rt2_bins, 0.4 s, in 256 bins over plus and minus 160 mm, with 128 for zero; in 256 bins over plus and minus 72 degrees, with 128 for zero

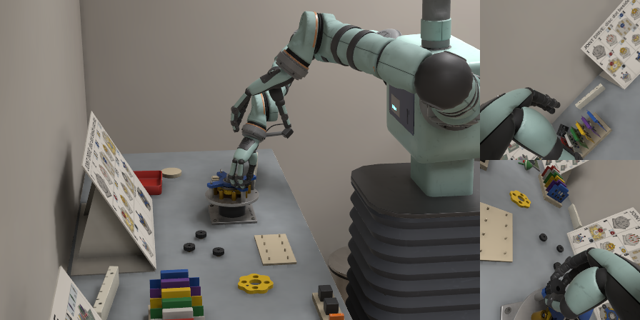R 417 -197 114, -1 -1 -100, 72 69 -1, 18, tips 12 25 104, 20 55 105, 3 56 105. L 437 238 405, 0 0 -100, -100 0 0, 81, tips 13 10 103, 18 -89 104, 3 -90 105. Base. Camera 643 1691 859, -11 -93 -34, -99 11 0

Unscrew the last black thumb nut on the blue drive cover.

0 129 128 128 127 128 187 240 125 108 139 129 141 134 128 134 131 128 129 128 128 128 128 0 128 128 128 128 128 128 128 128 128 128 128 128
